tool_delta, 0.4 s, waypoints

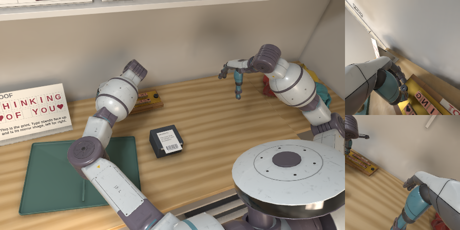R 356 772 950, 0 100 0, -39 0 92, 119, tips 21 -14 152, 30 130 154, 6 130 155. L -193 970 969, -2 100 1, 100 2 8, 23, tips 21 -35 153, 33 -78 155, 9 -77 155. Base. Camera 1018, 9 72 69, 99 -12 0

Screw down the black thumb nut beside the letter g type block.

R500500500i500500500m500500500 L500500500501499500479t501490498i500504499m500503499 B500500500
